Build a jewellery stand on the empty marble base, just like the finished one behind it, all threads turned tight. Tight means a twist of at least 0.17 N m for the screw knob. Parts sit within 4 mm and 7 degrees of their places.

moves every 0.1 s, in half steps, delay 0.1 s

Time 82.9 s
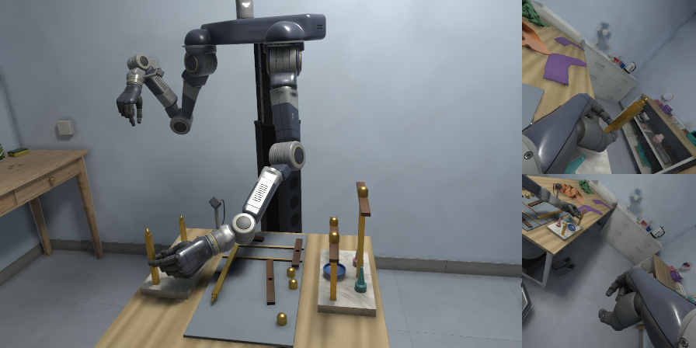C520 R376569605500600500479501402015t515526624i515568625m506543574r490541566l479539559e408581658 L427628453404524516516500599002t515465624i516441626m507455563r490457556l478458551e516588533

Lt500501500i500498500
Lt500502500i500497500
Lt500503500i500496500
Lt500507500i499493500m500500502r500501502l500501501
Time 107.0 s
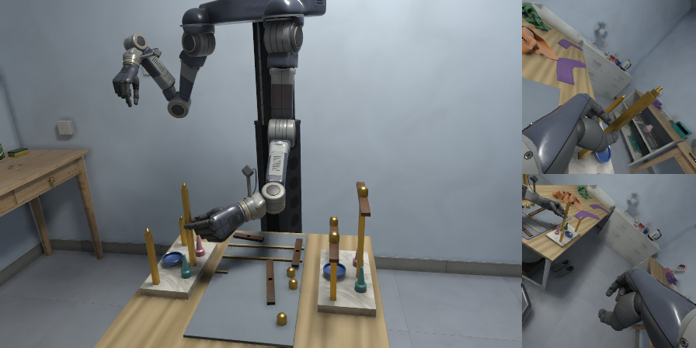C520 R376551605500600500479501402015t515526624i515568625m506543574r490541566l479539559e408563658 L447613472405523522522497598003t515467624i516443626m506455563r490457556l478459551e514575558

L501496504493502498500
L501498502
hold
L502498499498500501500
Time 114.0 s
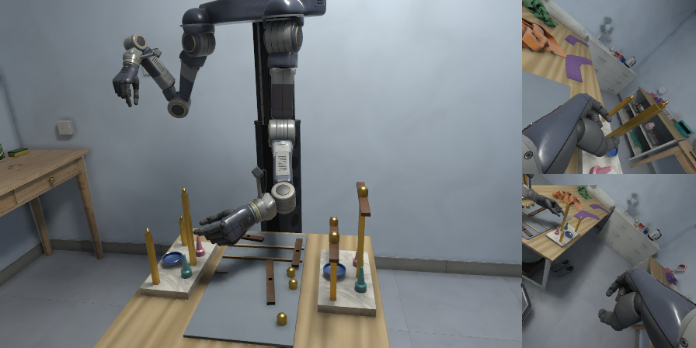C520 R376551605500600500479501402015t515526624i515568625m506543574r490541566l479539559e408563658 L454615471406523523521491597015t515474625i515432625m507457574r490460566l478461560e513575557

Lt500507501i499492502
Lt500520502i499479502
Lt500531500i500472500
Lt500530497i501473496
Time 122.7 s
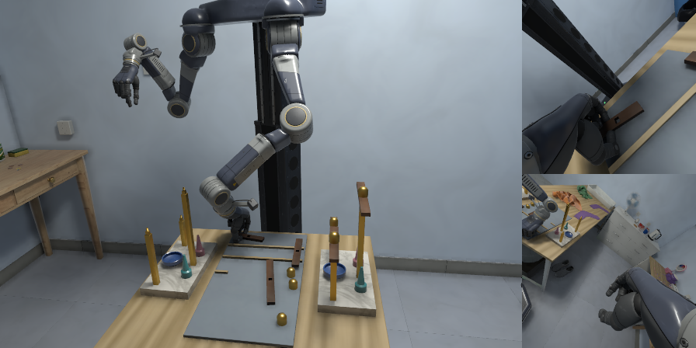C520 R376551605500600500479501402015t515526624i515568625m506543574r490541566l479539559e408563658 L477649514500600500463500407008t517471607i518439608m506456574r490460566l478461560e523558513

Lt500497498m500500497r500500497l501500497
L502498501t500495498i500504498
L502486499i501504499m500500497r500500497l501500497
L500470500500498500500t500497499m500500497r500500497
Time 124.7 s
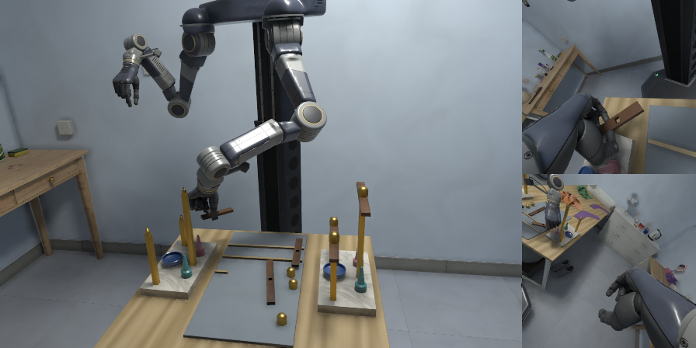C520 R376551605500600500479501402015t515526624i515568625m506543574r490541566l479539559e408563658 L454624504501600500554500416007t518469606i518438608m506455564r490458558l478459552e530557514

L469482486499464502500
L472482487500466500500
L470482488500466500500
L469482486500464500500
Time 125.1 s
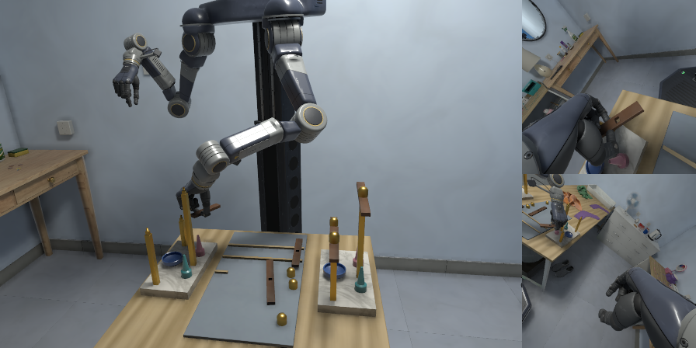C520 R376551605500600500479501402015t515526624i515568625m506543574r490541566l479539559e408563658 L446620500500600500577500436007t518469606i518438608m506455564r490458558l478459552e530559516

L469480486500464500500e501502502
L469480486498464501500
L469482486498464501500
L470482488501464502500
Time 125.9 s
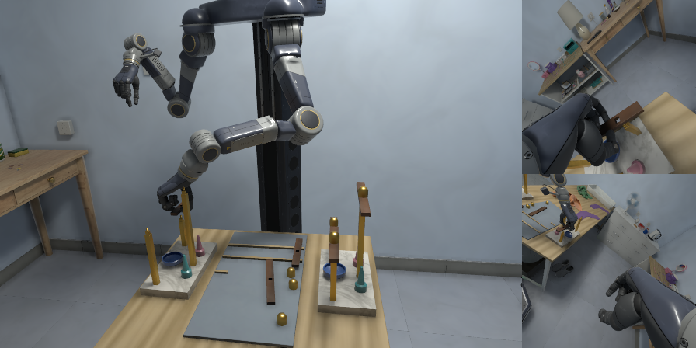C520 R376551605500600500479501402015t515526624i515568625m506543574r490541566l479539559e408563658 L433616494500600500598500479007t518469606i518438608m506455564r490458558l478459552e528561518

L500516500
L502504501
hold
hold
hold
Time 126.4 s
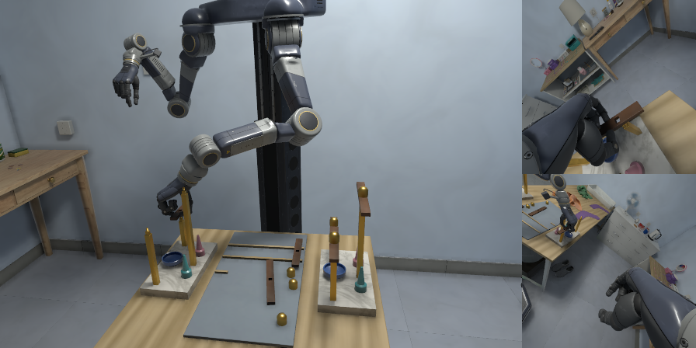C520 R376551605500600500479501402015t515526624i515568625m506543574r490541566l479539559e408563658 L433619494500600500598500481007t518469606i518438608m506455564r490458558l478459552e527562519

L502500501
L502502501502502501500
L502506499505504503500e498494492
L502510499505502503500
L502514501
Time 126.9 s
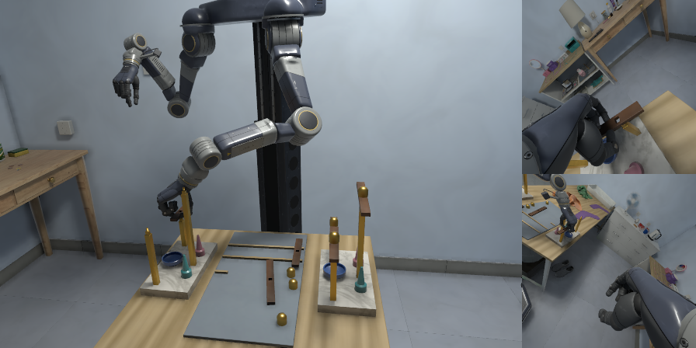C520 R376551605500600500479501402015t515526624i515568625m506543574r490541566l479539559e408563658 L433620494499600502598501479007t518469606i518438608m506455564r490458558l478459552e527562519

L502516501
L502516501
L502514501
L501512502
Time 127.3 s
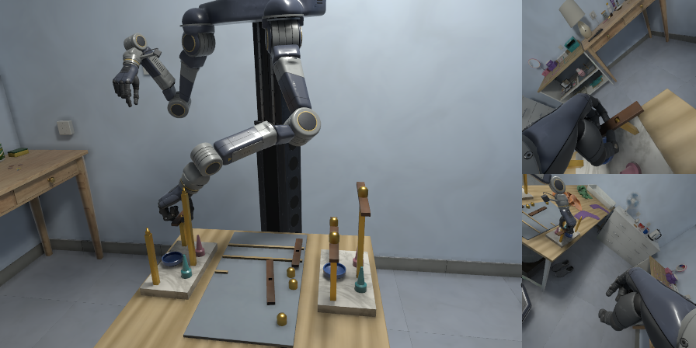C520 R376551605500600500479501402015t515526624i515568625m506543574r490541566l479539559e408563658 L433624494499600503598502479007t518469606i518438608m506455564r490458558l478459552e526562519

L502508499
L502504499
hold
hold
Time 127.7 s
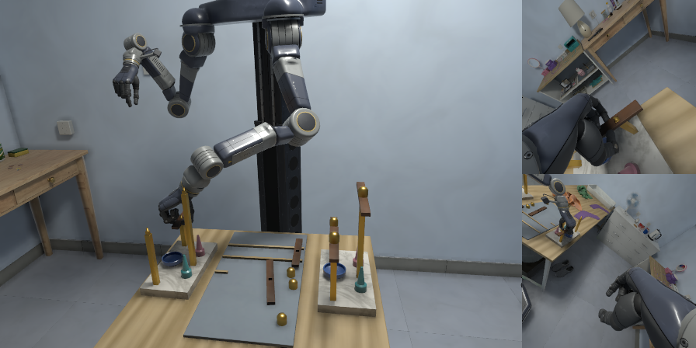C520 R376551605500600500479501402015t515526624i515568625m506543574r490541566l479539559e408563658 L433625494499600503598502479007t518469606i518438608m506455564r490458558l478459552e526562520

hold
hold
Lt500499500i501503499
L502498501500502500500t499500500i500501500
Lt500502500i500498500
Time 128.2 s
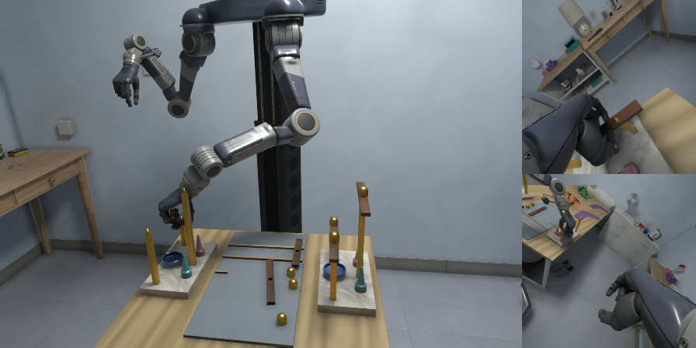C520 R376551605500600500479501402015t515526624i515568625m506543574r490541566l479539559e408563658 L433625494499600503598502479008t518469607i518438608m506455564r490458558l478459552e526562519

Lt500503500i499497500
Lt500504501i499496500
Lt499507501i499493500m500501502r500500502l500500502
Lt499505500m500501505r500502503
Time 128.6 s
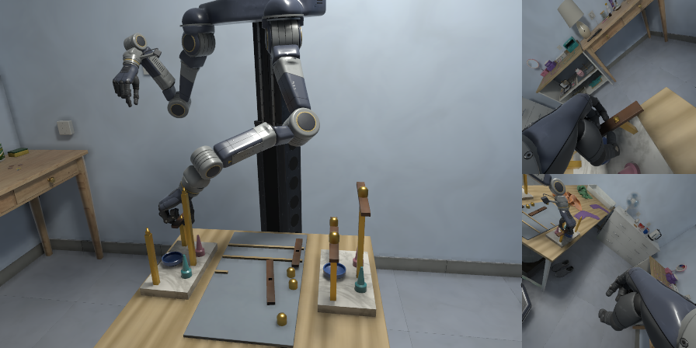C520 R376551605500600500479501402015t515526624i515568625m506543574r490541566l479539559e408563658 L433625494499600503598502478015t517475608i517433608m506456565r490458558l478459553e526562519

Lt500502499i500497499m500501507r501503504l501503503
L501486502i500499499m500500506r501502503l501502503
L502468499500498500500m500500504r500500502l501501503
L508446498500494500500m500500503r500500502
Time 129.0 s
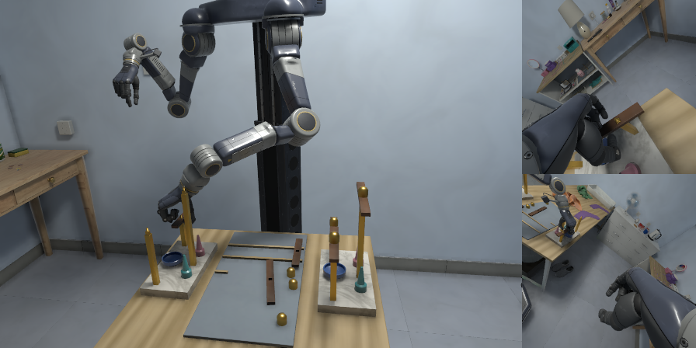C520 R376551605500600500479501402015t515526624i515568625m506543574r490541566l479539559e408563658 L433623494499600503598502479019t517477607i517430608m506457572r491461562l479461556e526562519

L512426497500490500500r500500502l500500502e523490494
L521412492500480500500r500500502l500500502e532490495
L529404486500472500500
L533400483500468500500r500499501l500500501
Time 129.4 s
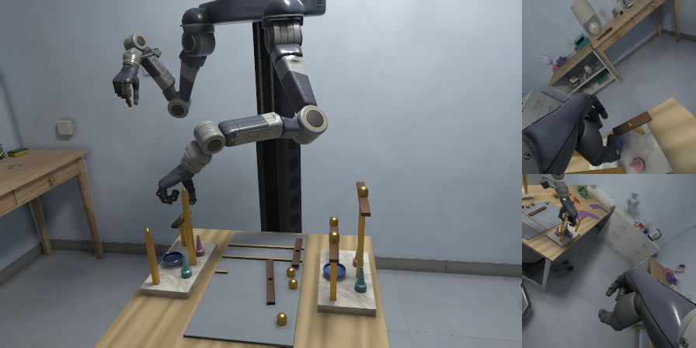C520 R376551605500600500479501402015t515526624i515568625m506543574r490541566l479539559e408563658 L436606492498600502600502491019t517477607i517429607m506457574r490461565l479461559e531561519

L534400482500468500500r500499501
L533402485500468500500
L533402485501466498500e516482481
L534410482501464498500e514478475
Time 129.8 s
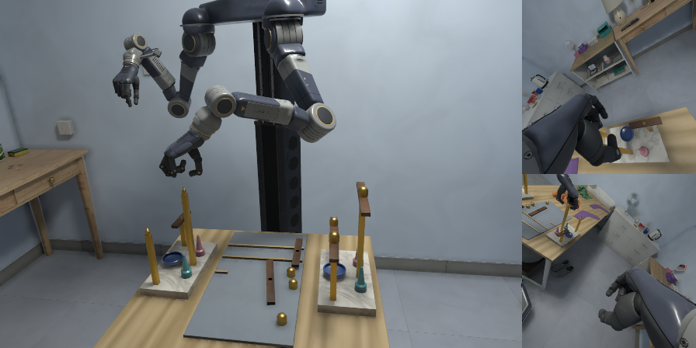C520 R376551605500600500479501402015t515526624i515568625m506543574r490541566l479539559e408563658 L443584488497600502599502516019t517477607i517429607m506457574r490460566l478461559e537560519

L533424483500464500500e511482480
L533442485500464500500
L535458484500464500500
L533476485500464500500
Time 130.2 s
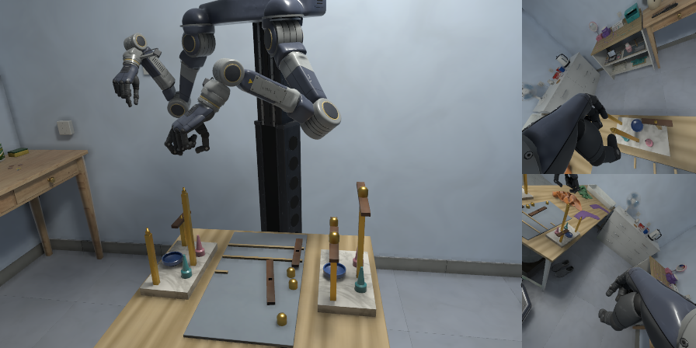C520 R376551605500600500479501402015t515526624i515568625m506543574r490541566l479539559e408563658 L451569484497600501590502543019t517477607i517429607m506457574r490460566l478461559e540556515

L531490485499464498500
L531498485501464498500
L531500485500464500500
L531500485500464500500
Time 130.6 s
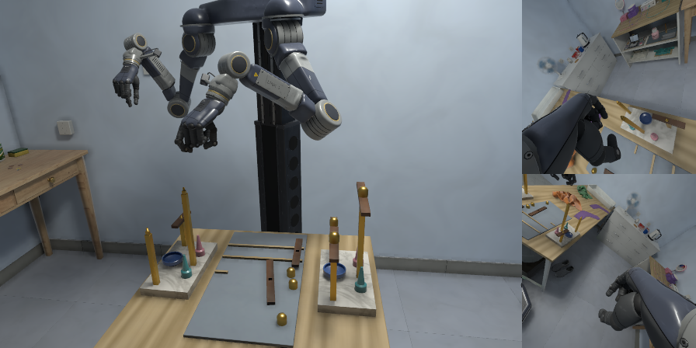C520 R376551605500600500479501402015t515526624i515568625m506543574r490541566l479539559e408563658 L457566480498600501575501566019t517477607i517429607m506457574r490460566l478461559e541557518

L532500487499464498500e502504508
L532498487499464498500e501502504
L531500485500464500500e497504505
L531500485500464500500
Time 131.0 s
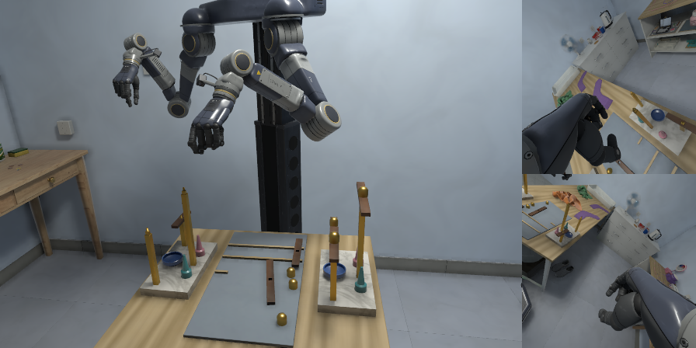C520 R376551605500600500479501402015t515526624i515568625m506543574r490541566l479539559e408563658 L465566476498600500550501586019t517477607i517429607m506457574r490460566l478461559e541560521

L530500488499466498500
L519498493499478498500
L506498498
L502498499500500500500
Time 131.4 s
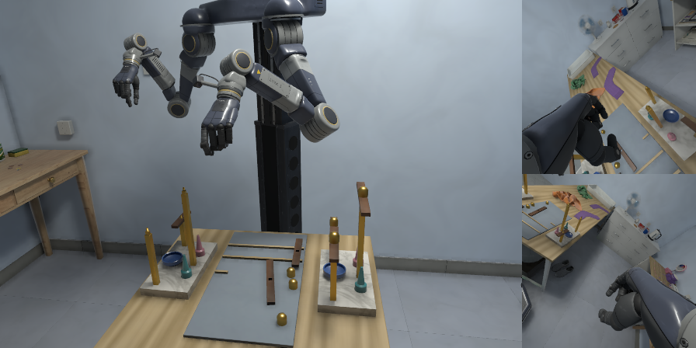C520 R376551605500600500479501402015t515526624i515568625m506543574r490541566l479539559e408563658 L469566474499600500535501594019t517477607i517429607m506457574r490460566l478461559e540560521

L501500502
L504500501500498500500
L515500496500486500500
L526498489500470500500
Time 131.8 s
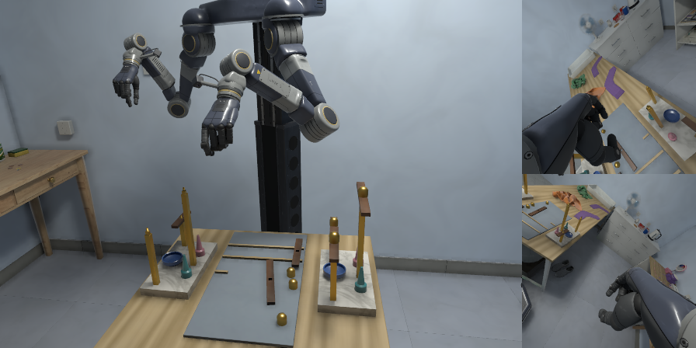C520 R376551605500600500479501402015t515526624i515568625m506543574r490541566l479539559e408563658 L470567474499600500533501594019t517477607i517429607m506457574r490460566l478461559e540560521

L529498486500464500500
L531500485500464500500
L533500485499464498500e496494493
L531498485499464498500e497492488
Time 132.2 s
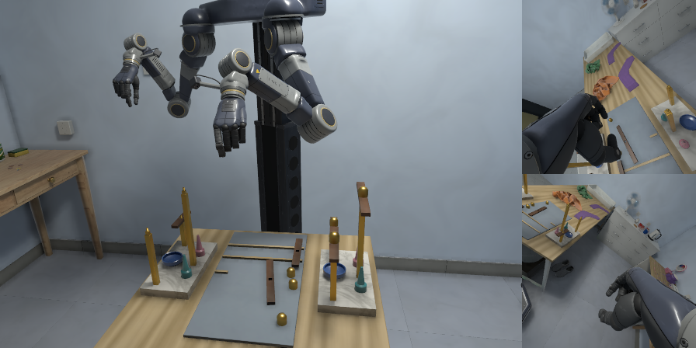C520 R376551605500600500479501402015t515526624i515568625m506543574r490541566l479539559e408563658 L476567470498600499506501600019t517477607i517429607m506457574r490460566l478461559e538561521

L531498485500464500500e493496490
L531500485500462500500e491498490
L533500485500462500500
L531500485500464500500
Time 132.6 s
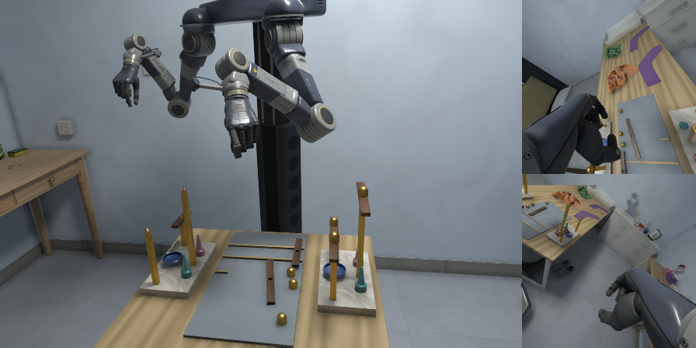C520 R376551605500600500479501402015t515526624i515568625m506543574r490541566l479539559e408563658 L483567466499600499474501597019t517477607i517429607m506457574r490460566l478461559e536560519

L532504489502464499500
L533512493501464498500
L535526499499464498500
L537544506500464500500
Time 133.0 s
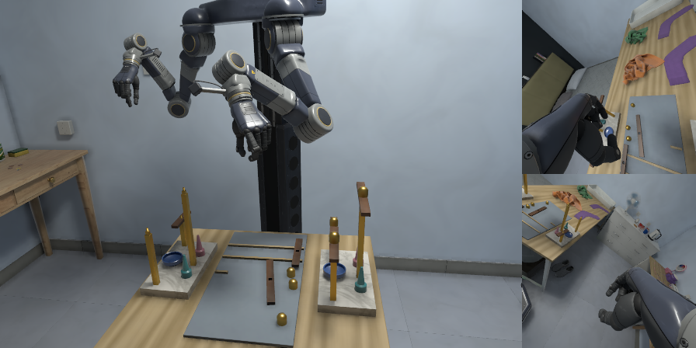C520 R376551605500600500479501402015t515526624i515568625m506543574r490541566l479539559e408563658 L490569464500600500452500587019t517477607i517429607m506457574r490460566l478461559e535560518

L540562518500464500500e504526545
L542576526500464500500e504532559
L542586530500466500500e497536571
L540590532500468500500e490534577
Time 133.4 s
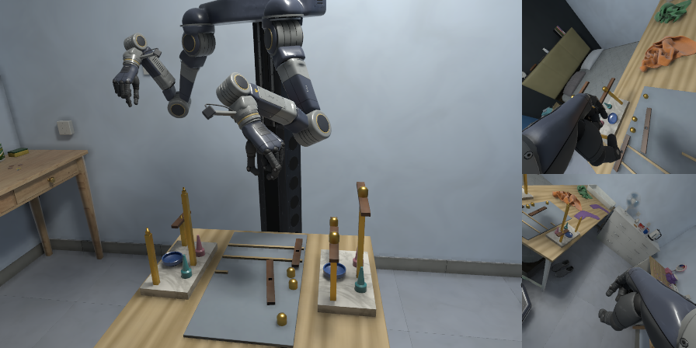C520 R376551605500600500479501402015t515526624i515568625m506543574r490541566l479539559e408563658 L500586469499600500427500568019t517477607i517429607m506457574r490460566l478461559e535568533

L540592532500468500500e485530579
L540592532499468498500e478524577
L540592532499468498500e472518572
L540592532500466500500e470514564
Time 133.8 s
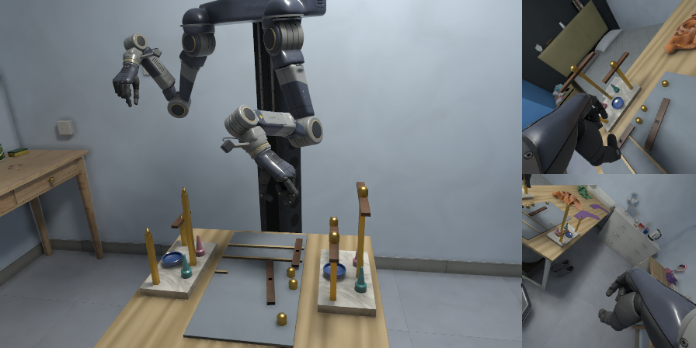C520 R376551605500600500479501402015t515526624i515568625m506543574r490541566l479539559e408563658 L507605475500600500414500551019t517477607i517429607m506457574r490460566l478461559e532573547

L541592534500466500500e468510557
L540590532500468500500
L537586529500470500500
L532578526500474500500
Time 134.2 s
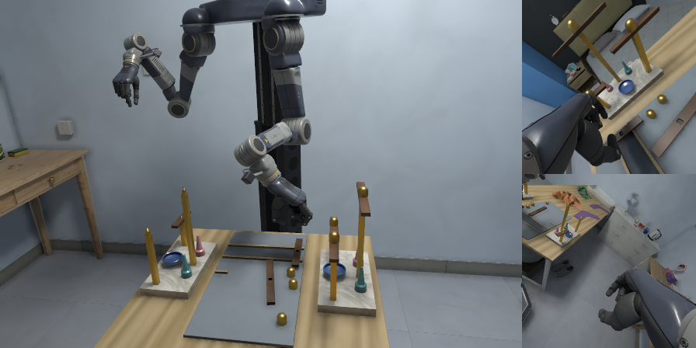C520 R376551605500600500479501402015t515526624i515568625m506543574r490541566l479539559e408563658 L516625482500600500404500527019t517477607i517429607m506457574r490460566l478461559e525575560

L521558517500486500500
L510538506500494500500
L502518501
hold
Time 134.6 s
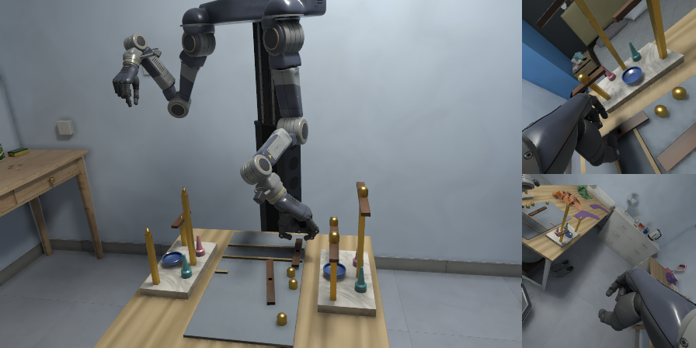C520 R376551605500600500479501402015t515526624i515568625m506543574r490541566l479539559e408563658 L519637485500600500402500518019t517477607i517429607m506457574r490460566l478461559e523575562

hold
hold
L502498501
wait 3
L501514502
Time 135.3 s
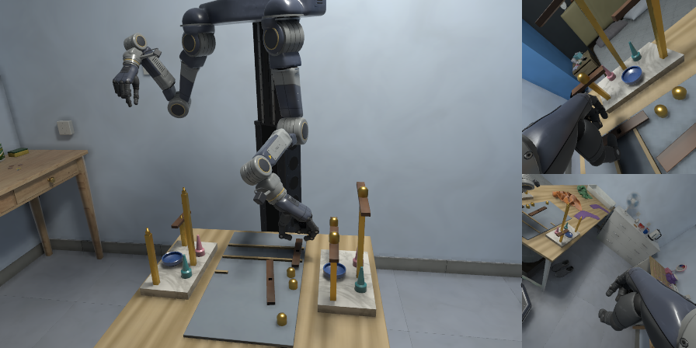C520 R376551605500600500479501402015t515526624i515568625m506543574r490541566l479539559e408563658 L519637485500600500402500518019t517477607i517429607m506457574r490460566l478461559e523575562

L500528500
L502540499
L502546499
L501534502
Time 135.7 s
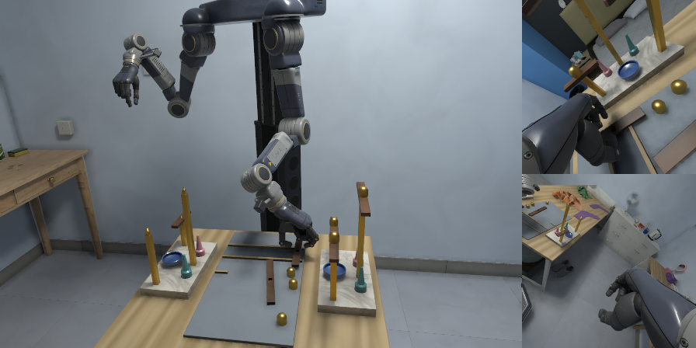C520 R376551605500600500479501402015t515526624i515568625m506543574r490541566l479539559e408563658 L519644485500600500402500518019t517477607i517429607m506457574r490460566l478461559e525575560

L502518501
L502508501
hold
hold
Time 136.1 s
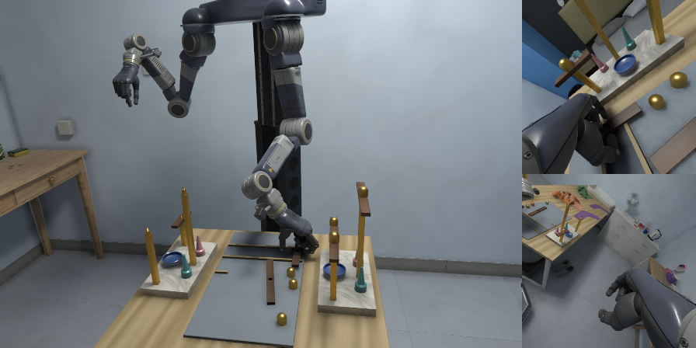C520 R376551605500600500479501402015t515526624i515568625m506543574r490541566l479539559e408563658 L519648485500600500402500518019t517477607i517429607m506457574r490460566l478461559e526575558

Lt500495500i500505500
hold
Li500505500
Li500505500
Lt500499500i500505500
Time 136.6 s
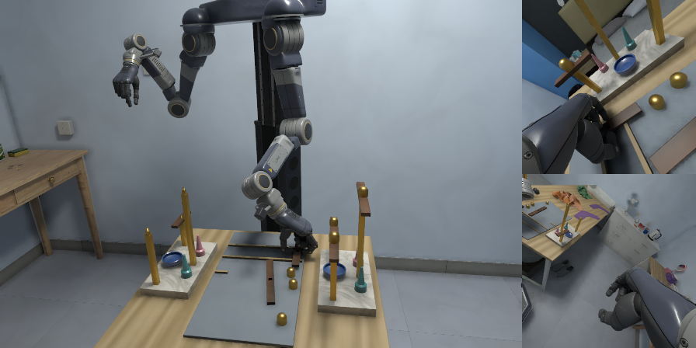C520 R376551605500600500479501402015t515526624i515568625m506543574r490541566l479539559e408563658 L519648485500600500402500518011t517472607i517435608m506457574r490460566l478461559e526575558

Lt501498500i501505500
Lt501497500i501505500
Lt500500499i500501499
Lt500498498i500503498m500500498r500500498l500499499
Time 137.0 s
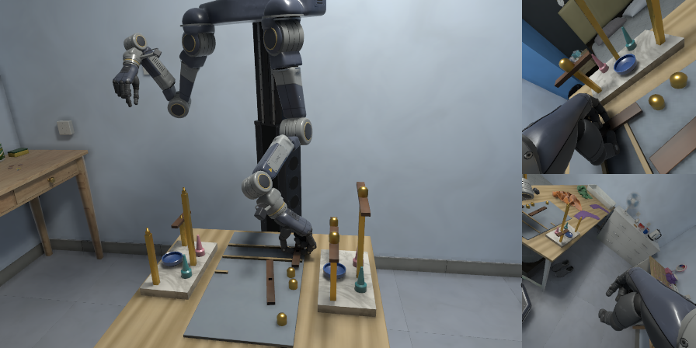C520 R376551605500600500479501402015t515526624i515568625m506543574r490541566l479539559e408563658 L519648485500600500402500518008t518471607i518439608m506457574r490460566l478461559e526575558

Lt500497498m500500497r500500497l501500497
L500492500t500496499i501504499m500500497l501499497
L501480502m500500497r500500497
L502458506i501505498m500500497r500500497l500500498
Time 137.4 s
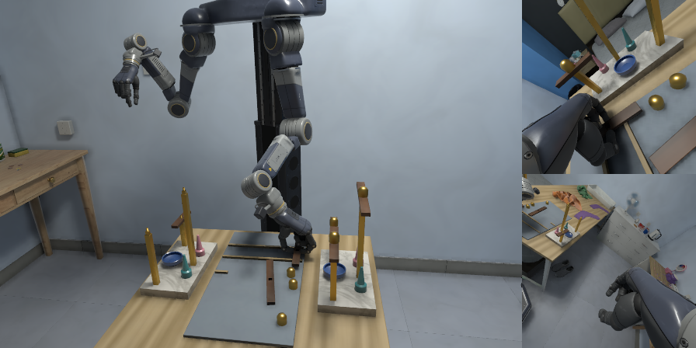C520 R376551605500600500479501402015t515526624i515568625m506543574r490541566l479539559e408563658 L519647485500600500402500518007t518470606i518439608m507457571r491460563l479460556e526575558

L503432510m500500497l500500498
L500414516m500500497r500500497l500500498
L499406525
L500420544m500500497r499499498l500499498e427490566
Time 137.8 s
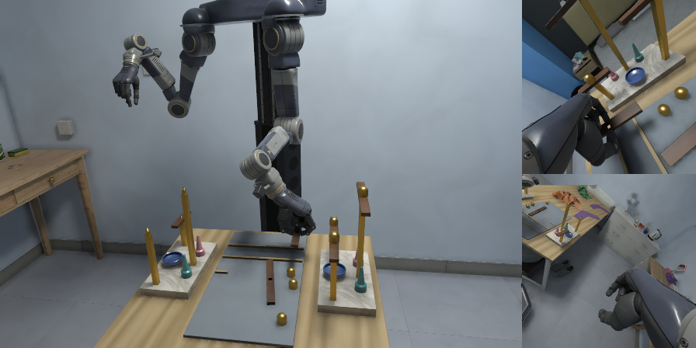C520 R376551605500600500479501402015t515526624i515568625m506543574r490541566l479539559e408563658 L519631487500600500402500518007t518469607i518439608m507456567r491460559l479460554e520575565

L501448564e406478588
L500474566
L500492552m500499499r500498499
L502498529
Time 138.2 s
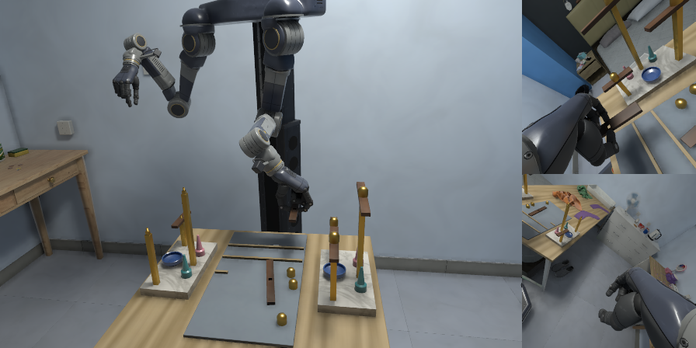C520 R375551605500600500479501402015t515526624i515568625m506543574r490541566l479539559e408563658 L519621500500600500402500518007t518469607i518439608m507456565r490459558l478459553e503571582

L503502510
L504502501
hold
hold
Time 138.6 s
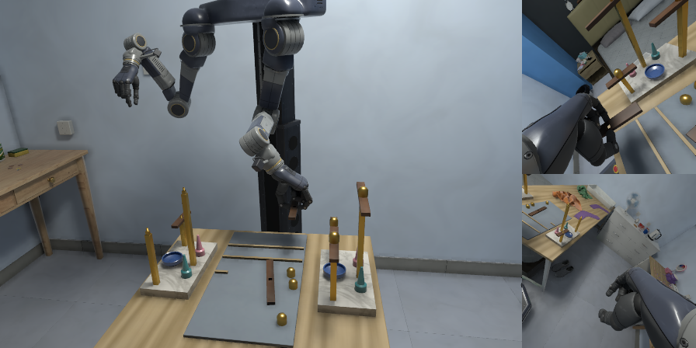C520 R376551605500600500479501402015t515526624i515568625m506543574r490541566l479539559e408563658 L519621502500600500402500518007t518469607i518439608m507456564r490458557l478459552e500569586

B503497496
B510488483
B519476466
R490504503 B527465452
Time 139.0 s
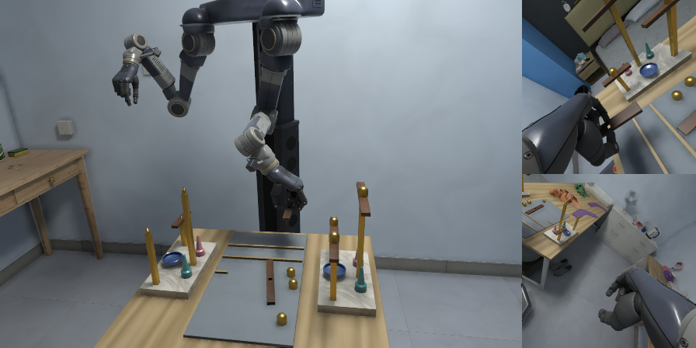C520 R373550609500600501475501403015t515526624i515568625m506543574r490541566l479539559e406563660 L512621501499600500402499521007t518469607i518439608m507456564r490458557l478459552e497569586

B532459445
B532458444
B528463450
B521473461
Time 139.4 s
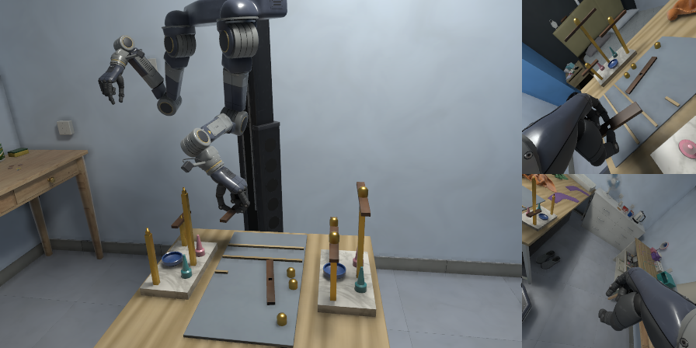C520 R348551632501600500460501409015t515526624i515568625m506543574r490541566l479539559e394563676 L468621503500600500407500537007t518469607i518439608m507456564r490458557l478459552e472569588

B512485477
hold
hold
hold
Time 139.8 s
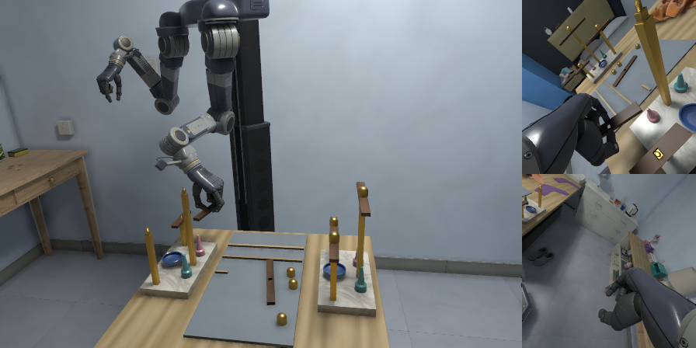C520 R345550641500600500455500411015t515526624i515568625m506543574r490541566l479539559e389563684 L457621505500600500409500542007t518469607i518439608m507456564r490458557l478459552e460569590

hold
hold
hold
hold
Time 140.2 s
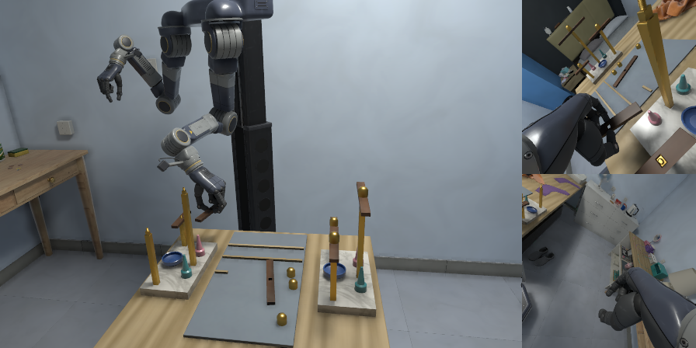C520 R344551641501600500454501411015t515526624i515568625m506543574r490541566l479539559e389563684 L456621504500600500409500542007t518469607i518439608m507456564r490458557l478459552e460569590

hold
hold
hold
L499494498500504500500
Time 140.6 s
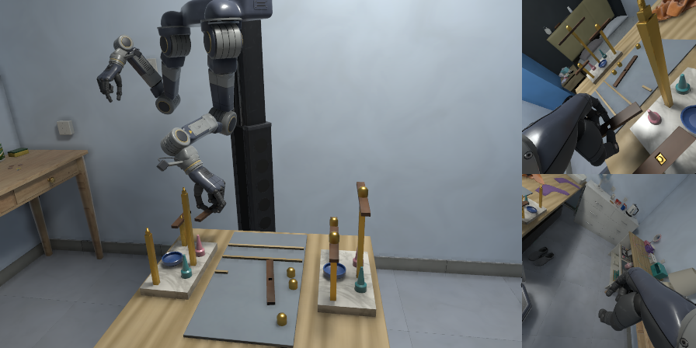C520 R345550641500600500454500411015t515526624i515568625m506543574r490541566l479539559e389563684 L457621505500600500409500542007t518469607i518439608m507456564r490458557l478459552e460569590

L499486496500512500500
L498476494500522500500
L498468492500528500500
L497462488500534500500
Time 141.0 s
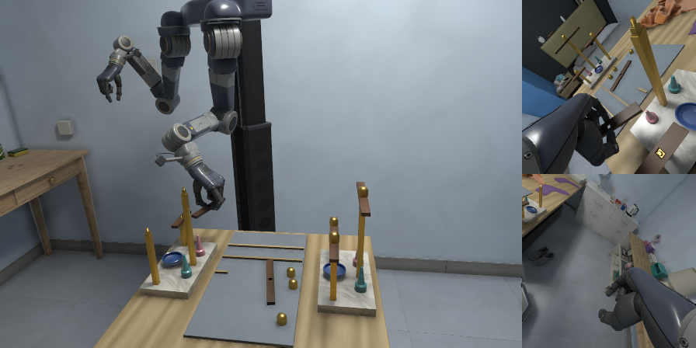C520 R344551641501600500455501411015t515526624i515568625m506543574r490541566l479539559e389563684 L456617504500600500415500553007t518469607i518439608m507456564r490458557l478459552e461569591

L494458487500536500500
L495458489500536500500
L495460489500538500500
L494460487500538500500
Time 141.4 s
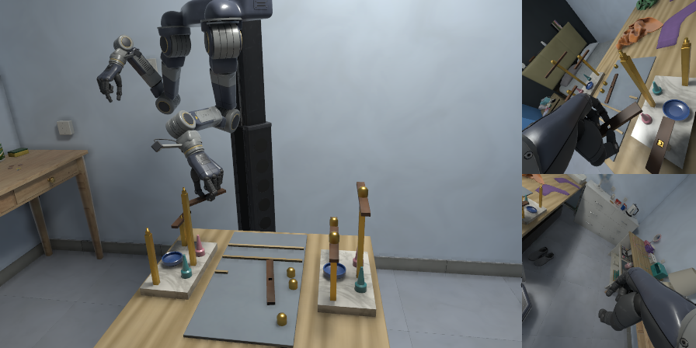C520 R344551641501600500454501411015t515526624i515568625m506543574r490541566l479539559e389563684 L454608501500600500433500574007t518469607i518439608m507456564r490458557l478459552e463568594

L494458487500538500500
L496458487498538501500
L497458488501536502500
L495458489501536502500
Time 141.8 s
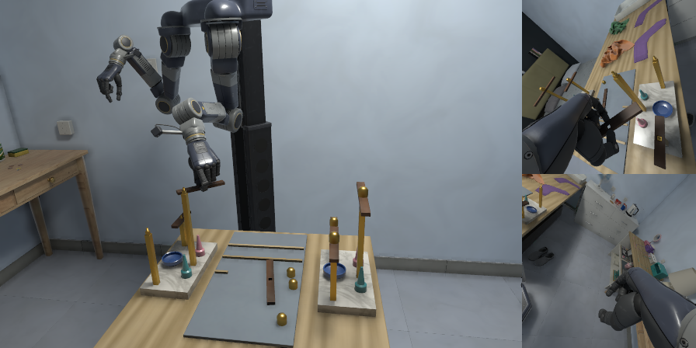C520 R344551641501600500454501411015t515526624i515568625m506543574r490541566l479539559e389563684 L452599498500600500458500591007t518469607i518439608m507456564r490458557l478459552e465568595

L495458489500538500500
L497458488500538500500
L494460487500538500500
L494462485500538500500
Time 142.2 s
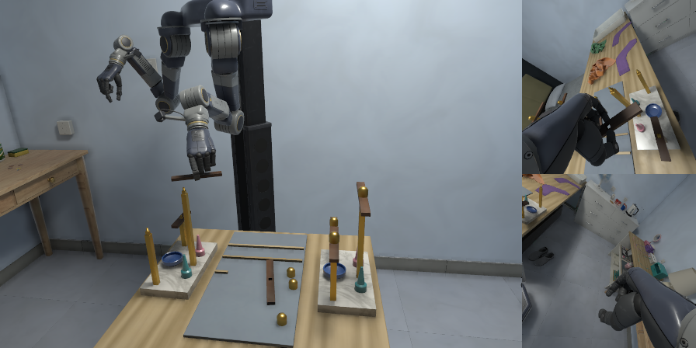C520 R344551641501600500454501411015t515526624i515568625m506543574r490541566l479539559e389563684 L451589496500600500485500599007t518469607i518439608m507456564r490458557l478459552e467570591

L493466483500536500500
L490472480500536500500
L489478476500538500500
L486486471500538500500
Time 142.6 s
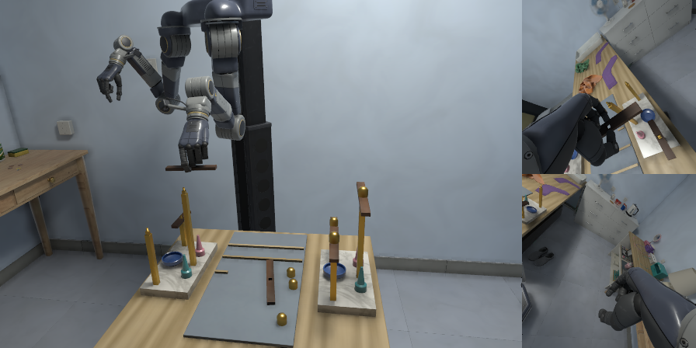C520 R344551641501600500454501411015t515526624i515568625m506543574r490541566l479539559e389563684 L448582491500600500514500599007t518469607i518439608m507456564r490458557l478459552e469573581

L482494466501536502500
L482498464501536502500
L482498464498538501500
L482500464500538500500
